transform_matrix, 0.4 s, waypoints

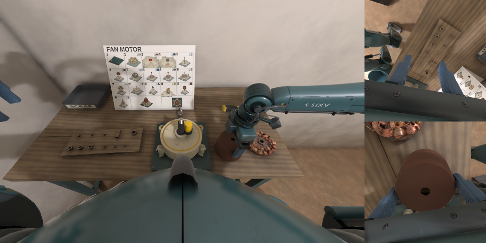R 364 -188 68, 0 1 -100, -100 -2 0, 101. L 311 389 296, 1 1 -100, 94 34 1, 51. Base. Head 0 50. Camera 107 0 490, 64 0 -77, 0 -100 0
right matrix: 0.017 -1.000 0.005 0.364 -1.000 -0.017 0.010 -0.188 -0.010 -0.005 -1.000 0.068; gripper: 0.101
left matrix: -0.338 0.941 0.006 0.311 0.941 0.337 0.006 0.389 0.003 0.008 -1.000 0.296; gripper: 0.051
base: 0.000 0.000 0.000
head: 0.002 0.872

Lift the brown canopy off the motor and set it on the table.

right matrix: 0.016 -1.000 0.006 0.364 -1.000 -0.016 0.011 -0.188 -0.011 -0.006 -1.000 0.057; gripper: 0.091
left matrix: -0.338 0.941 0.006 0.311 0.941 0.337 0.006 0.389 0.003 0.007 -1.000 0.296
